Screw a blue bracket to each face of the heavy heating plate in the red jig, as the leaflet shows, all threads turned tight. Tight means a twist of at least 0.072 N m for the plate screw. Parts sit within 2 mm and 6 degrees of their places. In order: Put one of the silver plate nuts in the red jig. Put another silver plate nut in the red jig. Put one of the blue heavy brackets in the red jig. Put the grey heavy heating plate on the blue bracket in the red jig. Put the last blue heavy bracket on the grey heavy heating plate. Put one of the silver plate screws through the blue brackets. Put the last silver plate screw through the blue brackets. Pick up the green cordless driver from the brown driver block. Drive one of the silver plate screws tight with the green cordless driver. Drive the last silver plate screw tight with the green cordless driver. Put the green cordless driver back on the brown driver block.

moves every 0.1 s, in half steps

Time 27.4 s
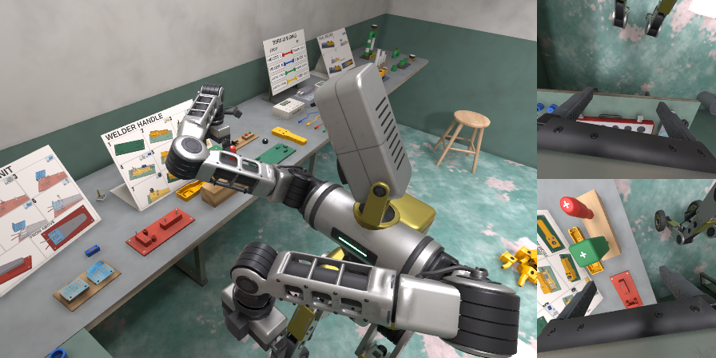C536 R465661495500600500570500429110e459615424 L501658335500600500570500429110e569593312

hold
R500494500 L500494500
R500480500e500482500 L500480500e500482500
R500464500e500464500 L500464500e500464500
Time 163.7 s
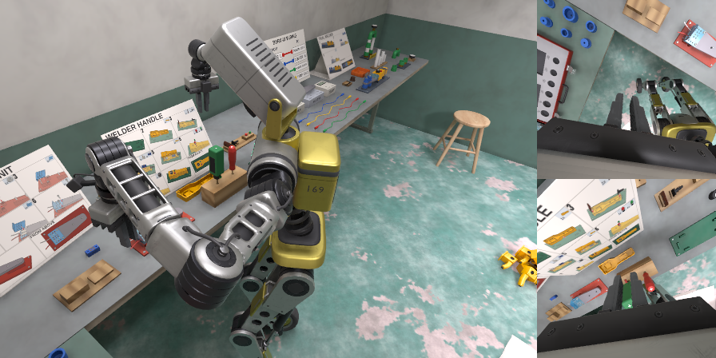C536 R452644549500600500584500554015e506621586 L432644385500600500540500592013e482608337

R503500501 B485501438
B486500443
L500500500 B489500455
R497500499 B493500471
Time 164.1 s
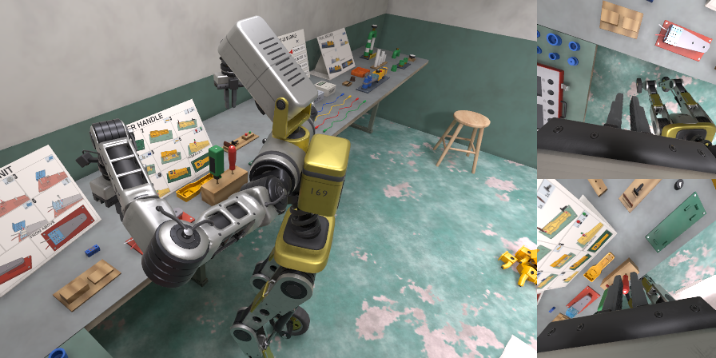C536 R475644560500600500592500539015e534621587 L428644402500600500555500584013e468608345

L498502497 B497501488
R496500498
hold
hold
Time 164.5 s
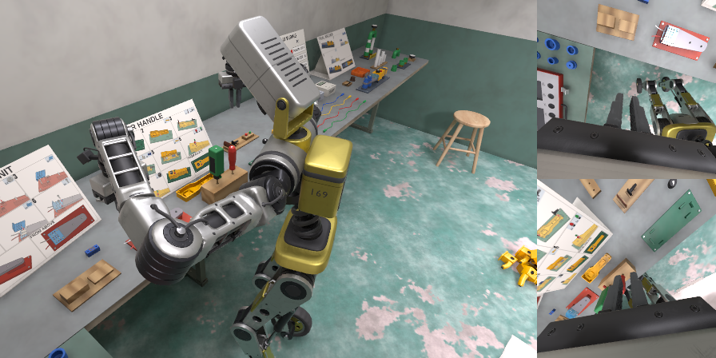C536 R477644560500600500593500537015e537621587 L427644403500600500556500583013e467608346

hold
hold
hold
L508504523500500500540
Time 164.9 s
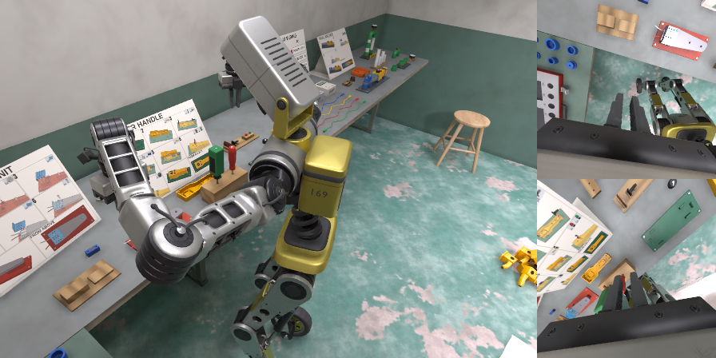C536 R477644560500600500593500537015e537621587 L427644403500600500556500583013e467608346

L518506553500500500540
L527510578500502500540
L530514595500502500524
L533514603500502500500e462444563
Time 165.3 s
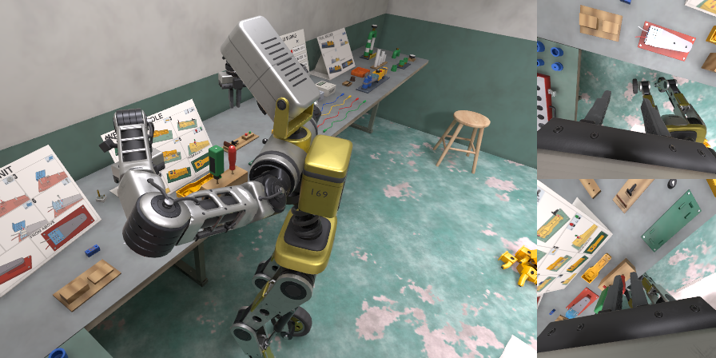C536 R478644560500600500593500537015e537621587 L433647421500600499557501582053e461601353

L534514604e463442572
L536514603502502499500e464448580
L536514603
L535512606
